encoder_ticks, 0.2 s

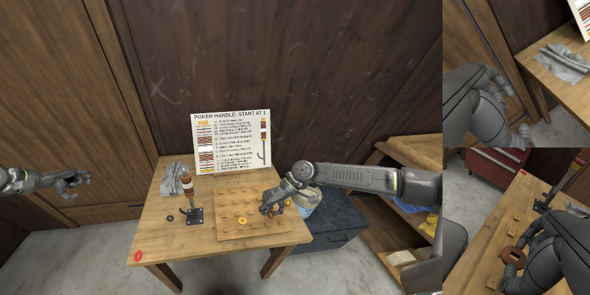R joints 92 74 -119 110 126 -51 -62, 364 -249 91, -25 6 -97, 18 98 2, 13, tips 14 21 91, 14 55 92, 5 38 54, -8 36 48, -18 35 43. L joints 82 79 -87 93 110 -49 -3, 523 369 202, -9 -33 -94, -97 25 0, 25, tips 13 -13 91, 14 -65 92, 5 -36 62, -8 -33 56, -18 -33 50. Torso joints 720. Base. Camera 137 -17 622, 77 -16 -62, -21 -98 0
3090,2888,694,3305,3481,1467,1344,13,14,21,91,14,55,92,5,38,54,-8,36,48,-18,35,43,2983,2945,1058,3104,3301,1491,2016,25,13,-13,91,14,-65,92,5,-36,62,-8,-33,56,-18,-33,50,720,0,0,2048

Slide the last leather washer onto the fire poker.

3129,2873,694,3369,3412,1577,1580,0,14,25,89,15,48,89,5,38,53,-8,36,47,-18,35,43,2983,2945,1058,3104,3301,1491,2015,26,13,-13,91,14,-65,92,5,-37,61,-9,-33,56,-18,-33,50,720,0,0,2048
